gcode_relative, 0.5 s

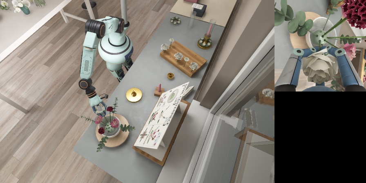R 269 -651 151, 62 -35 -70, -12 -92 36, 2, tips 0 -10 143, 8 3 143, -8 4 143. Base. Camera 760 -884 1236, -30 40 -87, 87 49 -7

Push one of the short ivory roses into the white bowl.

G91 G1 X10.0 Y-5.7 Z-10.4 A0.0 B0.0 C0.0 S0.0
